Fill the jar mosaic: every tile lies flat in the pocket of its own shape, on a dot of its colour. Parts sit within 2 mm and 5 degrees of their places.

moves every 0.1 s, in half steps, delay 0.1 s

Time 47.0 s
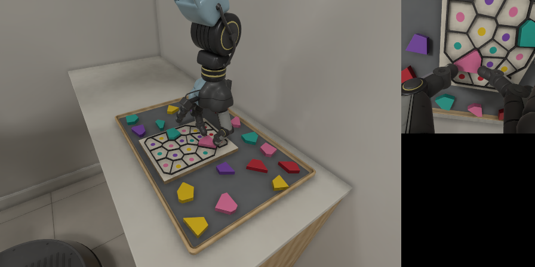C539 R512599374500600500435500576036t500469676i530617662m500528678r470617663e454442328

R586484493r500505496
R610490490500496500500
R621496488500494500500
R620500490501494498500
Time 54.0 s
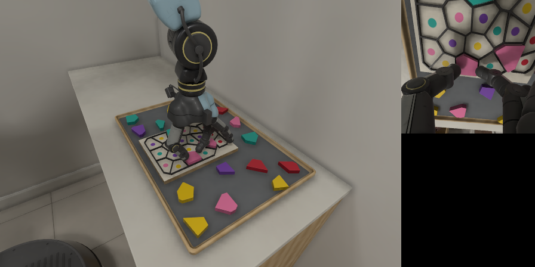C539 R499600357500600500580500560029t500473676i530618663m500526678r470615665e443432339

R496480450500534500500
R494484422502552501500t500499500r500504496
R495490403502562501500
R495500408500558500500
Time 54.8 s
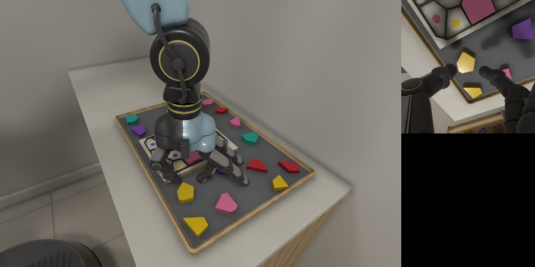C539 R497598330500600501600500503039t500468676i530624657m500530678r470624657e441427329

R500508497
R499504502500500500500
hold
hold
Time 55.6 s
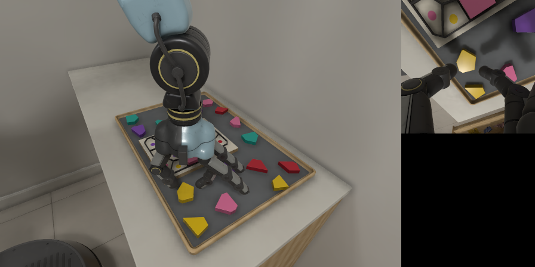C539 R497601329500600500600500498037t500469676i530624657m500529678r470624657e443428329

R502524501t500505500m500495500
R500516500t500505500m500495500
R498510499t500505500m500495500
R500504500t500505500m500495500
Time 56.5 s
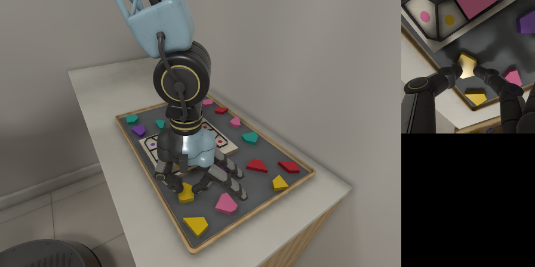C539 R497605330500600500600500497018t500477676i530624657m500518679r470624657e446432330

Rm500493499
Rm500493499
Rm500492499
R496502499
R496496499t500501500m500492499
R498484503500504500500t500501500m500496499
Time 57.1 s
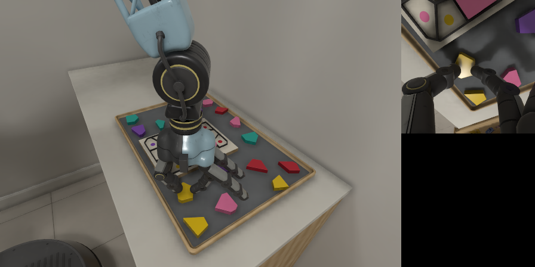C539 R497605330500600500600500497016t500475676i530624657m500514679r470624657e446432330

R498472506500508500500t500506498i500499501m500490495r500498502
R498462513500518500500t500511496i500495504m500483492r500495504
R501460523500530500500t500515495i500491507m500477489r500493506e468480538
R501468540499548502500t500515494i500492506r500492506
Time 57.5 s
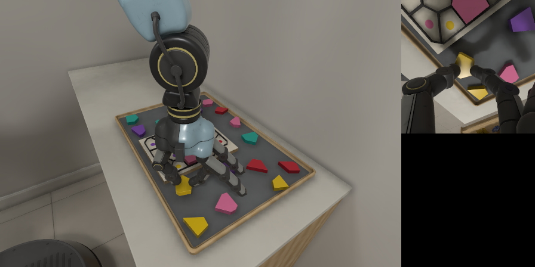C539 R497599332500600500599500487016t500474676i530621660m500513679r470621659e442428331

R498478558499562502500i500492506r500492506
R497486574500574500500i500492505r500492506
R497490584500580500500i500492505r500492505
R496496588500582500500i500492505r500492505
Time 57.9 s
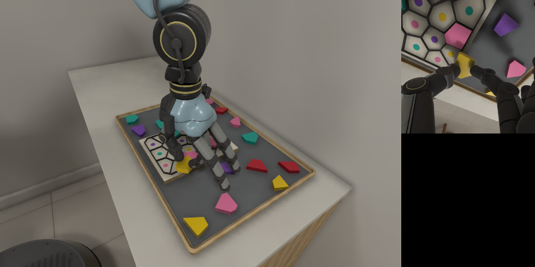C539 R496594344500600501582500442016t500474676i530610668m500513679r470612667e435427346

R497500586500580500500i500492505r500492505
R498504575500574500500i500492505r500492505
R499508560500562500500i500492504r500492504
R498510540500542500500r500491504
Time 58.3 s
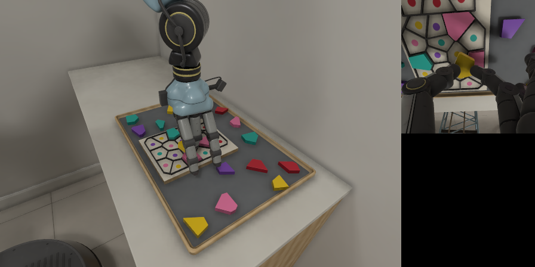C539 R496595363500600500533500406016t500474676i530600674m500513679r470601673e426434368

R501510523500526500500i500496502
R500510510
R500508503
Ri500498501
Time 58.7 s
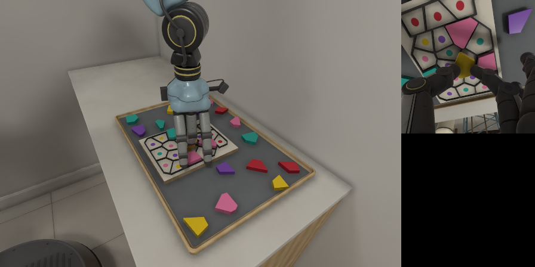C539 R496597366500600500522500402016t500474676i530596676m500513679r470595676e425436372

R500500497500500500500
hold
hold
R501504496500502500500t500514495m500479490
R500506493t500513496m500481491
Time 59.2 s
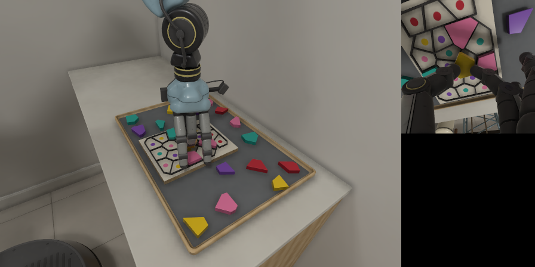C539 R496597366500600500522500402016t500474676i530595677m500513679r470595676e425436372

R500510493500502500500t500511496m500483492
R500514497m500484493
R498516499t500510497m500485493
R500514500m500486494
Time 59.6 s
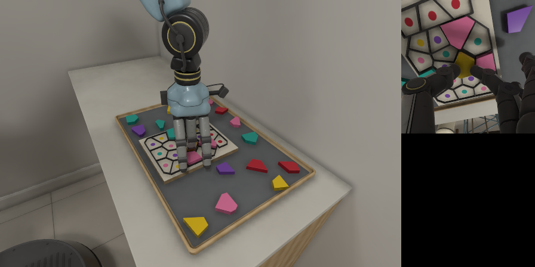C539 R496600365500600500520500402016t500474676i530595677m500513679r470595676e427438371

R500510500t500509497
R500508500m500487494
hold
hold
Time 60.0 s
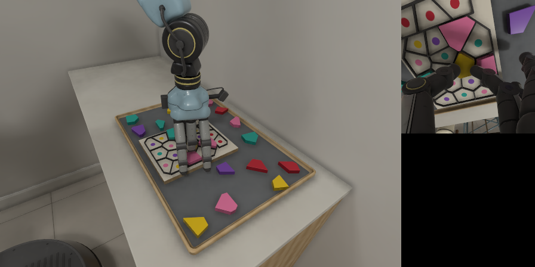C539 R496601365500600500520500402016t500474676i530595677m500513679r470595676e428439372

hold
Rt500508498i500503498m500490496r500503499
R500498500t500503499i500514492m500500498r500514493
R500492500t500497499i500517491m500511499r500518490
R505484496500502500500t500495500i500521486m500515500r500521486
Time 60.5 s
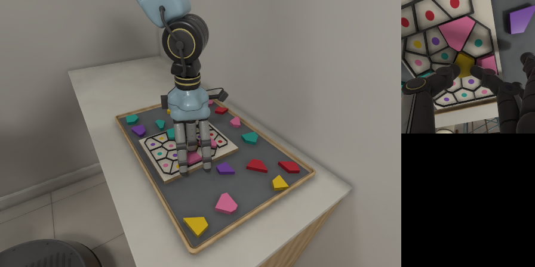C539 R496601365500600500520500402016t500474676i530599674m500514678r470599674e427439372

R525478486500506500500t500494500i500517488m500514500r500518487
R550476472500508500500i500513490m500507500
R576484456500512500500t500498500r500506495
R592492447500514500500
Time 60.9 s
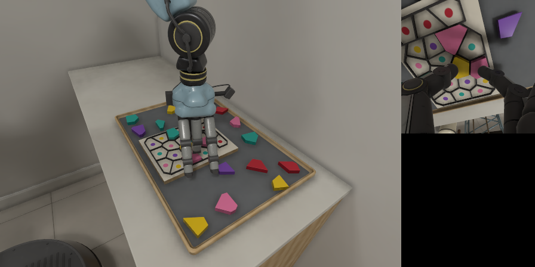C539 R501597362500600500517500401035t500470676i530623659m500528678r470623659e428438370

R588502449500514500500
R572508458501512498500
R547510472501508498500
R530510482500506500500
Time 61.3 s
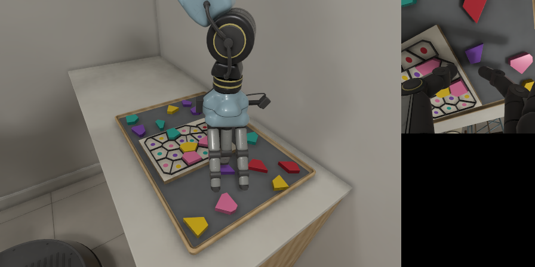C539 R519597352500600500507500400036t500469676i530624658m500528678r470624657e438446365

R513510492
R504508498
hold
hold
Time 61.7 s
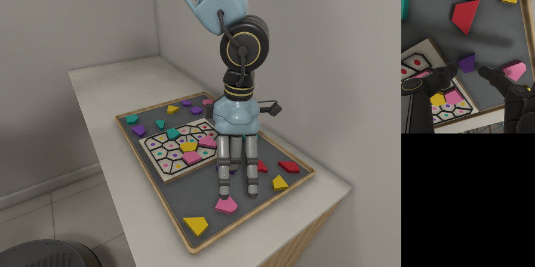C539 R523599349499600500504500400036t500469676i530624658m500529678r470624657e441449364

R500512500501502498500t500502500m500499500
R500522500t500505500m500496500
R500528500500502500500t500505500
R500524500t500505500m500496500e506518509
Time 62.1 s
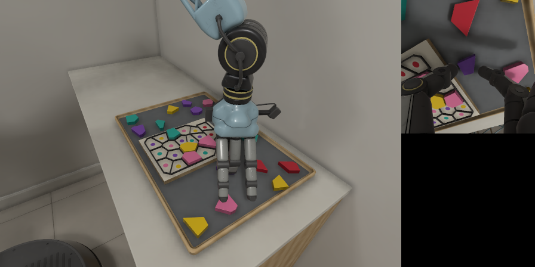C539 R523602349500600500504500400033t500471676i530624658m500527678r470624657e442450364

R500516500t500505500m500496500
R500508500t500505500m500496500
R500504500t500505500m500496500
Rt500505500m500496500
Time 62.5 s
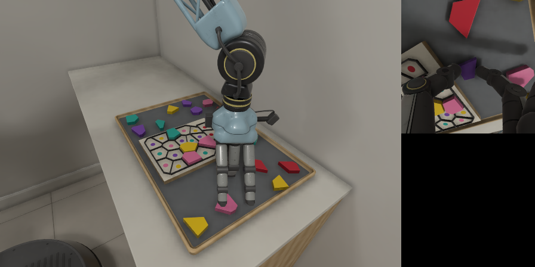C539 R523605349500600500503500400023t500476676i530624658m500522678r470624657e443453365

Rt500505500m500496500
Rt500505500m500495500
R498504499t500505500m500495500
Rt500505500m500495500
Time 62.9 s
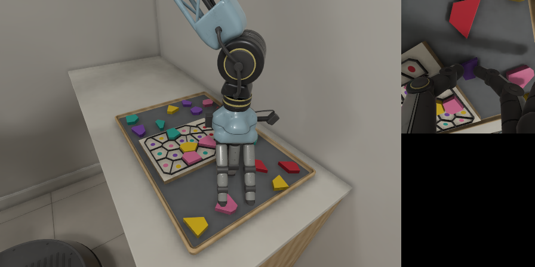C539 R523605349500600500503500400014t500481676i530624658m500519678r470624657e443453365

Rt500503499m500496499
Rt500507497i500498502m500489496r500496504
Rt500512495i500494505m500481492r500493506
R498500499t500514494i500490508m500479491r500493506
R500494500r500492506
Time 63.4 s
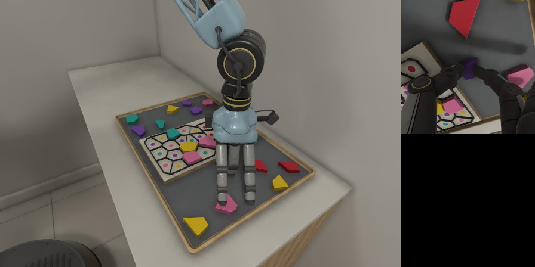C539 R523605349500600500503500400013t500482676i530622660m500518678r470621660e443453365

R500482500500498500500i500492506r500492506
R499470502500492500500i500492505r500492506
R497462505500478500500i500492505r500492505
R495462511500464500500i500492505r500492505
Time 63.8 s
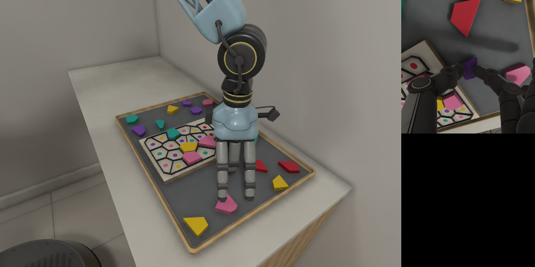C539 R523602349500600500505500400013t500482676i530611668m500518679r470612667e442450365

R490468515500446500500i500492505r500492505
R485476521500430500500i500493504r500492505
R481486526500416500500
R481492530500408500500
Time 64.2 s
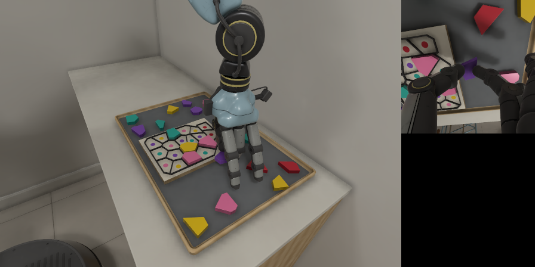C539 R521595353500600500542500409013t500482676i530601674m500518679r470602673e440443361

R481496533500406500500i500498501r500499500
R480498535500404500500
R478500534500404500500
R480498532500406500500i500498500r500498501
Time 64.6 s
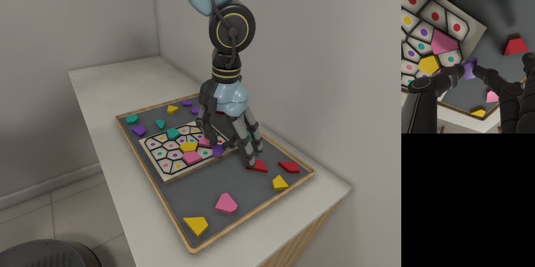C539 R517594360500600500591500458013t500482676i530599675m500518679r470599675e440438355

R478498531500406500500
R478500534500404500500i500498501r500497501
R481500533500404500500e505492479
R481500533500406500500
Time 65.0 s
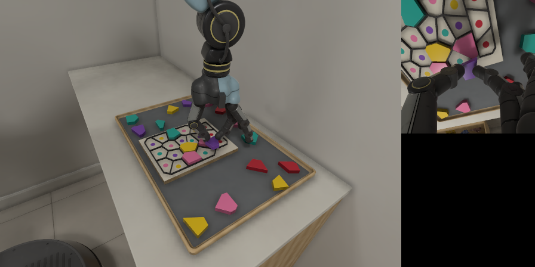C539 R512594367500600500596500527013t500482676i530597675m500518679r470597676e440435349

R478500534500406500500
R480500532500404500500
R480500532500404500500
R480500532500408500500
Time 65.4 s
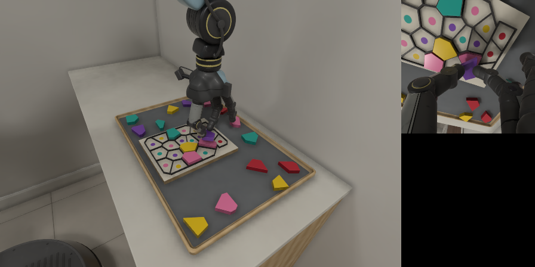C539 R508594374501600500555500583013t500482676i530596676m500518679r470595676e442434345

R482502529500416500500
R485506521500430500500
R490512515502450501500
R494512508502470501500
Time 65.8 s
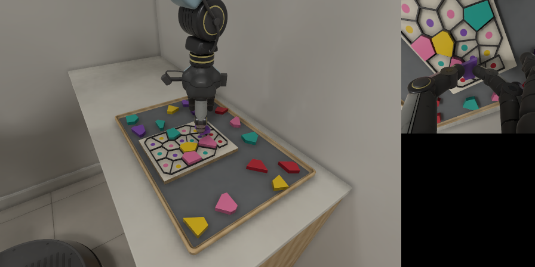C539 R504595380501600500496500600013t500482676i530596676m500518679r470596676e444434340

R499510504500486500500
R499506502
hold
hold
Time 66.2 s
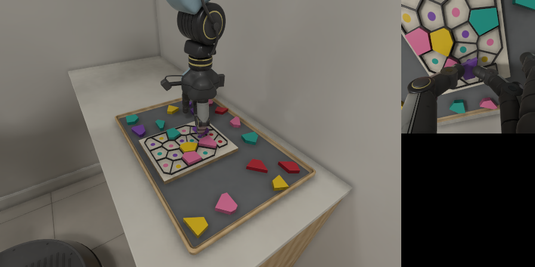C539 R503597381500600500482500598013t500482676i530596676m500518679r470596676e446436339

R500500500
hold
R500502500t500513494i500499500m500481491r500499500
R497508500t500511495m500483493
R493516503500502500500t500510496m500485494
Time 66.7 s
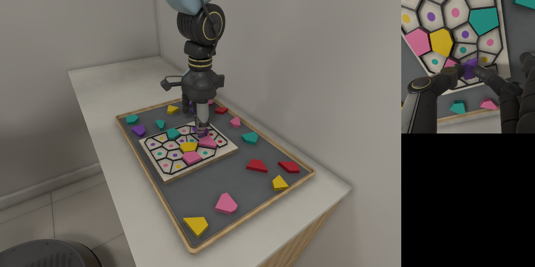C539 R503597381500600500482500598013t500482676i530595676m500518679r470595676e446436339

R493520503t500509496m500486494
R497518500m500487495
R501512498t500508497
R501506498m500488495
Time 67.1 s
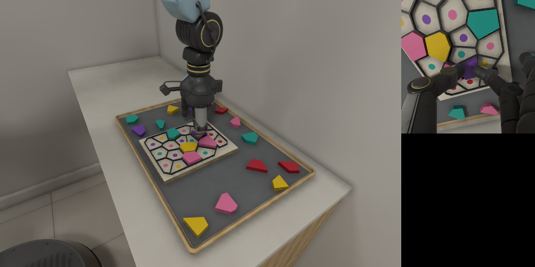C539 R502601382500600500483500599013t500482676i530595676m500518678r470594676e447438341

R500504500
hold
Rt500507497
Rm500489495
Rm500489496
hold
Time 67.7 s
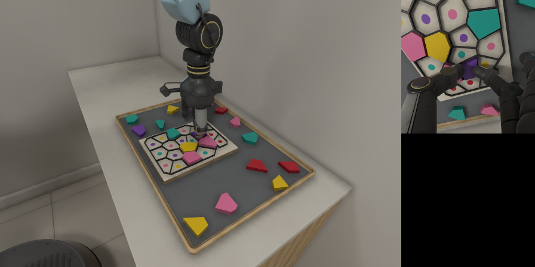C539 R503602382500600500483500599013t500482676i530595676m500518678r470594676e447439341

hold
R500500500t500502498i500508496m500495497r500508497
R500496500t500493500i500517491m500505499r500517491
R502490501500498500500t500486500i500527483m500512500r500522487
R504482505500496500500t500486501i500522484m500513501r500520486
R511478523500490500500i500512490r500515489
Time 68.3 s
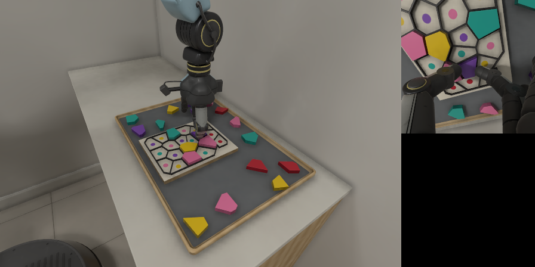C539 R503600382500600500482500598028t500474676i530616664m500525678r470614666e447438341

R519478546500480500500i500505495
R532484572500470500500t500498500
R542492589500466500500
R545498599500464500500
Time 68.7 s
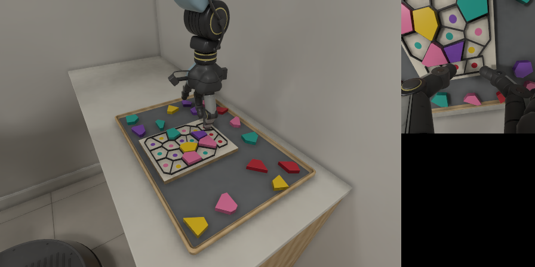C539 R508596393500600500466500594040t500467676i530624657m500531678r470624657e448440342

R545500599500462500500
R545498599501462498500
R543500595501462498500
R538504581501466498500
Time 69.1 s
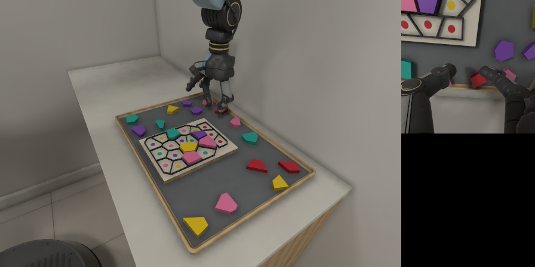C539 R518596414500600500441500581040t500467676i530624657m500531678r470624657e453453350

R530508568501472498500
R522510545501482498500
R512510528501488498500
R506510512
